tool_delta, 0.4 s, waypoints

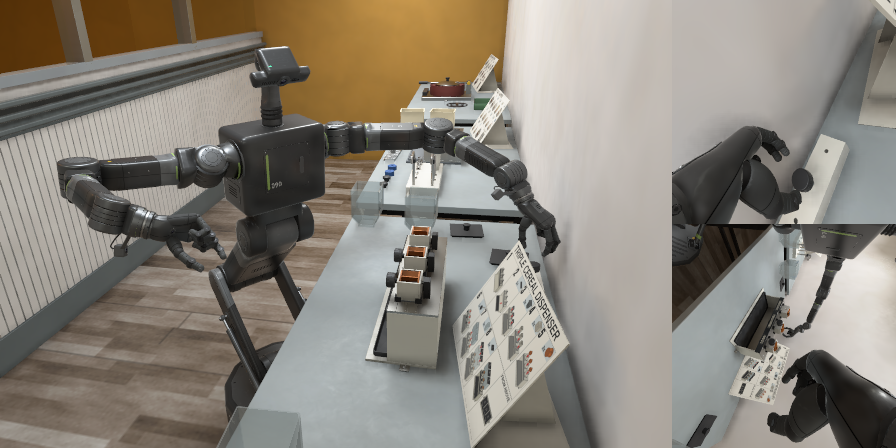R -285 489 958, 70 51 -50, 59 -1 81, 29, tips 15 17 124, 15 78 126, 6 44 74, -10 40 65, -22 39 59. L 541 672 1318, 0 100 1, -70 -1 71, 50, tips 15 -14 124, 24 -79 125, 6 -79 125, -10 -40 66, -22 -39 60. Base. Camera 831, -2 40 92, 100 4 0

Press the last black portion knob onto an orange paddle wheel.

R500500500500500500499t500500500i500500500m500500499r500500500l500500500 L499497520501501499501t500500500r500500500l500500500 B500500500
